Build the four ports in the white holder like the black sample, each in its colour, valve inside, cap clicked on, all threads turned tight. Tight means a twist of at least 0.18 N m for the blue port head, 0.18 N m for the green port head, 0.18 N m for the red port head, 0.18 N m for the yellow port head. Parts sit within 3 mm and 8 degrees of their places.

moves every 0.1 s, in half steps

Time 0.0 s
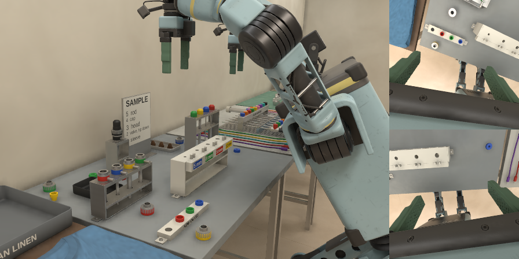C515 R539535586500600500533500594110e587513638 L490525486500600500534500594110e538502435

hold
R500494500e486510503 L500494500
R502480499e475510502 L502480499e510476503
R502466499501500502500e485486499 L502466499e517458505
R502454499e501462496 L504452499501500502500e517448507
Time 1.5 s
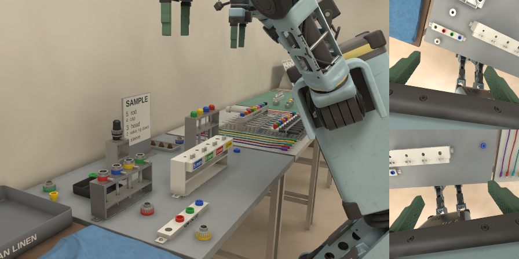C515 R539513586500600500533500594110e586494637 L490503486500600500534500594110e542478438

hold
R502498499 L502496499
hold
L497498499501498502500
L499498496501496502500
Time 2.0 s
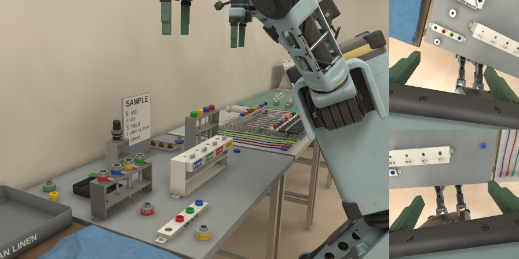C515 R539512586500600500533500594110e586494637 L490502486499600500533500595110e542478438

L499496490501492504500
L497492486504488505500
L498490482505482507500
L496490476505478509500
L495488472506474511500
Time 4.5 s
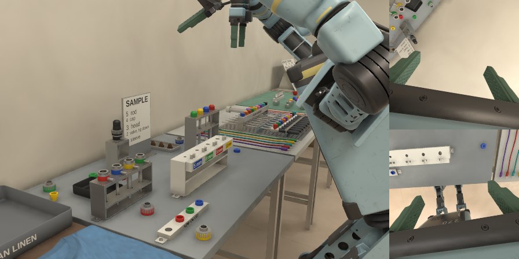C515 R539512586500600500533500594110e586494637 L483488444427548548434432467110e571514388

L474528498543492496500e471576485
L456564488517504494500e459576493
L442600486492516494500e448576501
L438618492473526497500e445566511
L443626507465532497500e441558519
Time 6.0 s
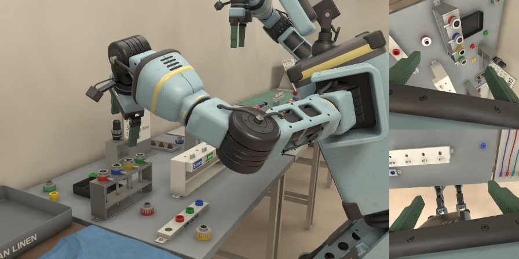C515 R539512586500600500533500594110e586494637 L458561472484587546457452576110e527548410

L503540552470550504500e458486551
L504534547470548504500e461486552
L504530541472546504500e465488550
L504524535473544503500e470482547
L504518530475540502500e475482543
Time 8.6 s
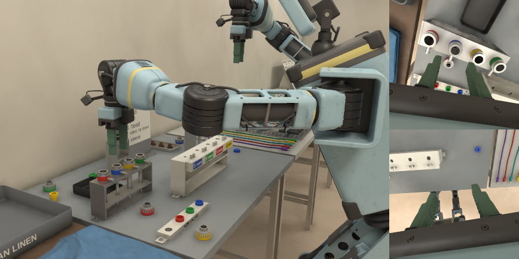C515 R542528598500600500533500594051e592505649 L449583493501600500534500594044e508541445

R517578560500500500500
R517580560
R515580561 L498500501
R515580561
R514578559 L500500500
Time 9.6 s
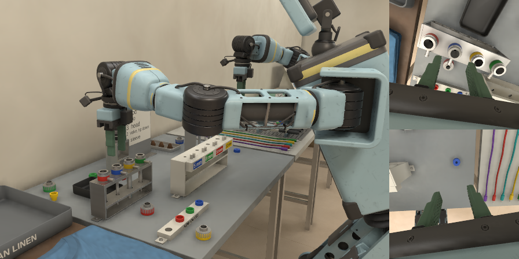C515 R549566627500600500533500594044e615528665 L448583493500600500534500594044e508541446

hold
R500500500
hold
E500501
E500514
E500538
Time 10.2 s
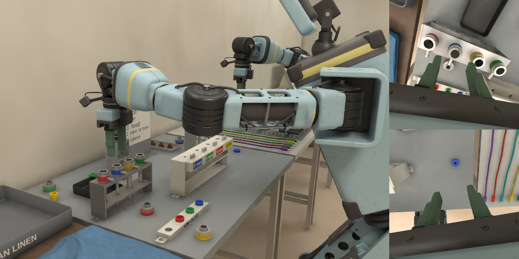C515 R549567627500600500533500594044e615529665 L448583493500600500534500594044e508541446

E500561
E500568
E500552
hold
hold
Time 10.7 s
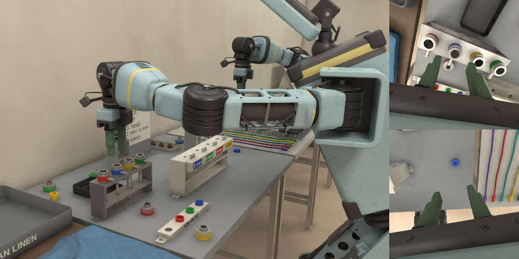C515 R549567627500600500533500594044e615529665 L448583493500600500534500594044e508541446

hold
hold
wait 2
L500510500
L498520501
L498536501
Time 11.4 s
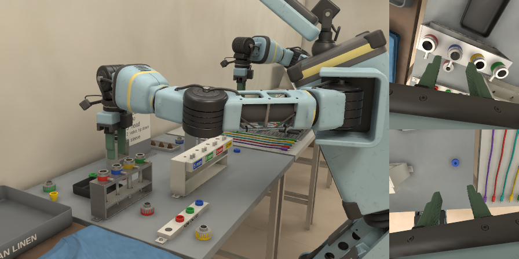C515 R549567627500600500533500594044e615529665 L448586493500600500534500594044e508542446

L497544503
L499546503
L501540502
L500532500
L499524498
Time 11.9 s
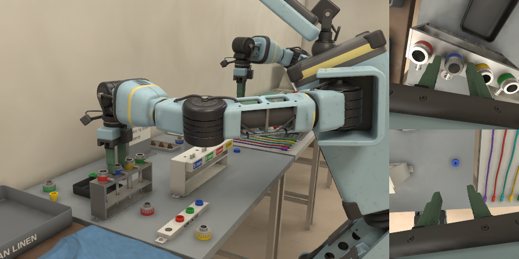C515 R549567627500600500533500594044e615529665 L448597494500600500534500594044e508548446

L500512500
hold
hold
L500500500500500500482
hold
hold
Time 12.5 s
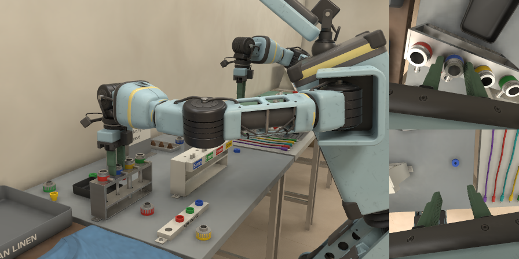C515 R549567627500600500533500594044e615529665 L448598494500600500534500594031e508548446

hold
hold
L500500500500500500493
L500500500500500500504
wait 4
L500486500e499486498
L500466500
L500434500
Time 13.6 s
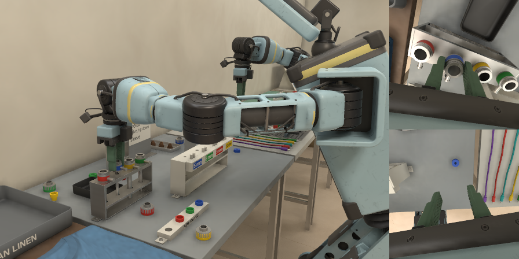C515 R549567627500600500533500594044e615529665 L448593494500600500534500594031e508546446

L500410500
L500396500
L501394502
L509398507e500448517
L525408517e505448507
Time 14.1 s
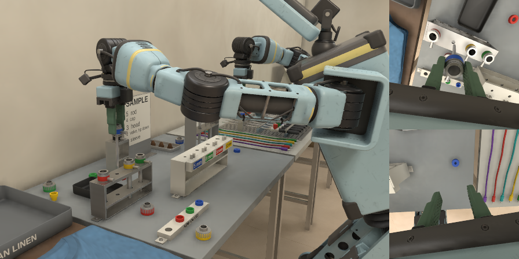C515 R549567627500600500533500594044e615529665 L449566495500600500534500594031e507534449

L551430531e506452494
L573454546e510454482
Re502498499 L587476554e512456481
L594490556e508472487
L594502556e504488494
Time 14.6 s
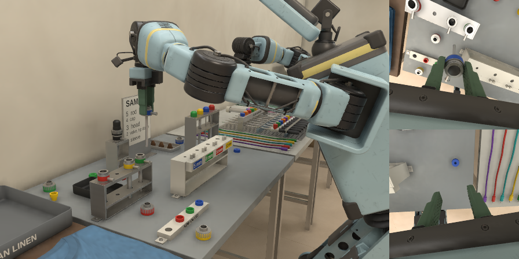C515 R549567627500600500533500594044e615528665 L470557508499600500534501594031e510523445

L593504559
L593514559
L591512559
L579528551
L563536540
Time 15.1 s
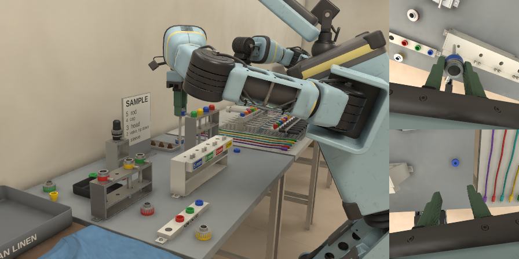C515 R549567627500600500533500594044e615528665 L493562522500600500534500594031e509523448

L535538522
L512532509
L503520501
hold
L500500500
hold
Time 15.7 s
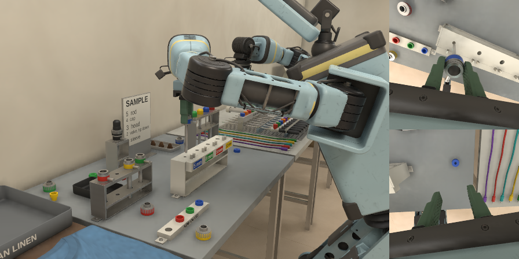C515 R549567627500600500533500594044e615528665 L496567524500600500534500594031e508526449

L497502499
L496510499
L496516499
L497516499
L499510498
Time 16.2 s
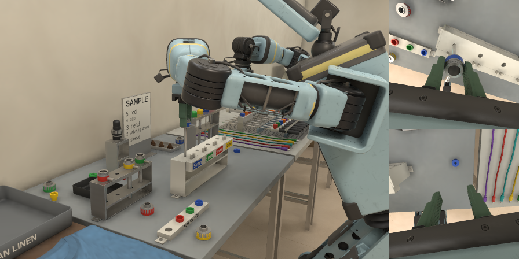C515 R549567627500600500533500594044e615529665 L496570524500600500534500594031e508527449

L500508500
L500508500e501496497
L500508500
L500504500
hold
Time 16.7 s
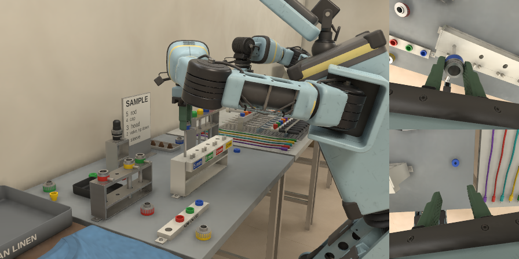C515 R549567627500600500533500594044e615528665 L496572524500600500534500594031e508527449

hold
hold
L500512500
L500528500
L500554500
L500574500
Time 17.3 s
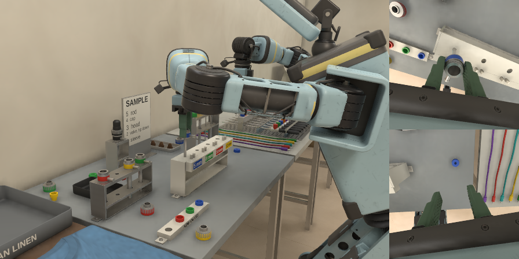C515 R549567627500600500533500594044e615528665 L496581524500600500534500594031e508531448

L500578500
L500568500
L500548500e499518498
L500532500
hold
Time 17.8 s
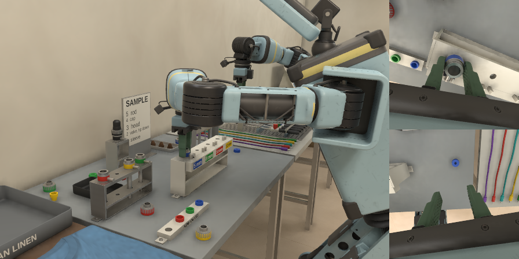C515 R549567627500600500533500594044e615528665 L496595524500600500534500594031e507538448

L500504500
hold
hold
L500502500500500500511
hold
hold
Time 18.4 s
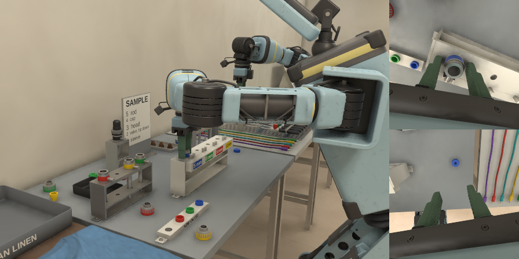C515 R549567627500600500533500594044e615528665 L496595524500600500534500594042e507538448

hold
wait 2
L500486500
L500472500
L493456498
L482448496
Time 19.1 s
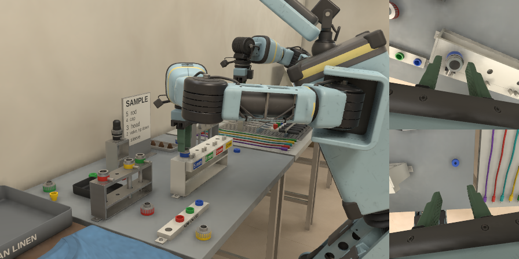C515 R549567627500600500533500594044e615528665 L494588524500600500534500594042e507536448

L453456493
L424472488
L407488484e497492516
L403498483e497492520
L405502482
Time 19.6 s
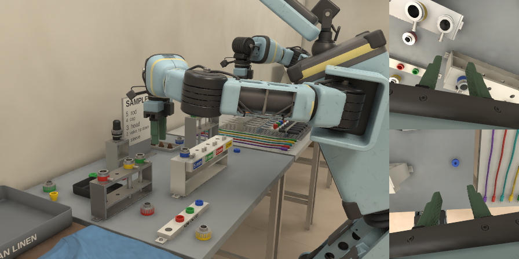C515 R549567627500600500533500594044e615528665 L473583520501600500534500594042e507533451

L414502485
L435502489
L459502493
L482502496
hold
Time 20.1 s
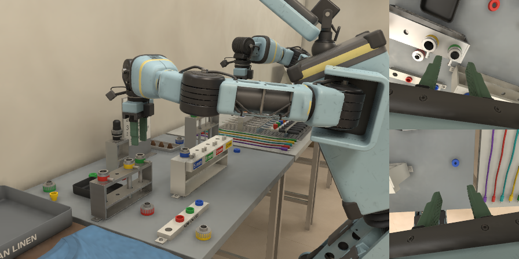C515 R549567627500600500533500594044e615528665 L460583518500600500534500594042e506534456

hold
L501510502
L501522502
L503536501
L504546501
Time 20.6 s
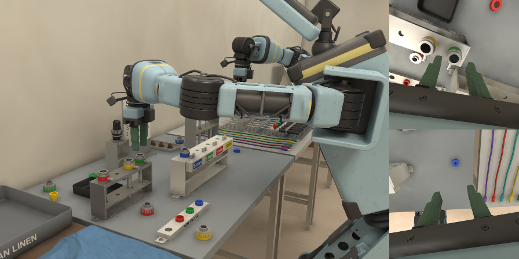C515 R549567627500600500533500594044e615528665 L461589518500600500534500594042e506536456

L502548499
L500542500
L500534500
L500524500
L500512500
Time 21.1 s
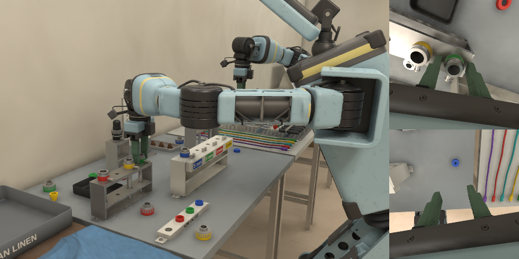C515 R549567627500600500533500594044e615528665 L461598518500600500534500594042e506541455

hold
hold
L500500500500500500483
hold
hold
hold
hold
L500500500500500500493
L500500500500500500504
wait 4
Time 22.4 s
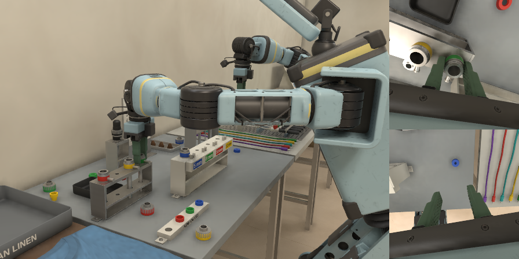C515 R549567627500600500533500594044e615528665 L461598518500600500534500594031e506542455

L500486500e500486500
L500470500
L500442500
L500420500
L500404500
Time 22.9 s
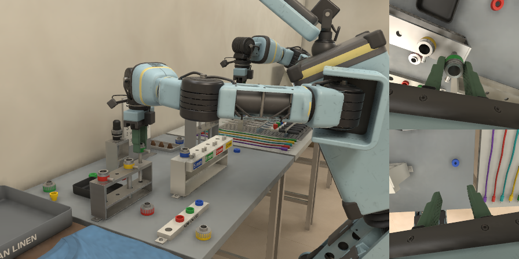C515 R549567627500600500533500594044e615528665 L461587518500600500534500594031e506536455

L501400502e504448511
L506400504
L513404508
L538424518
L562444533
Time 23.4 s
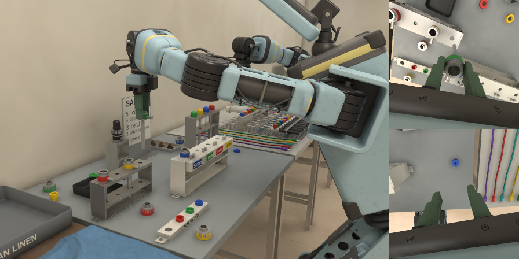C515 R549567627500600500533500594044e615528665 L465562520500600500534500594031e507524458

L581466544
L587484548e503486508
L589498547e503490508
L591504549e502488516
L591510549
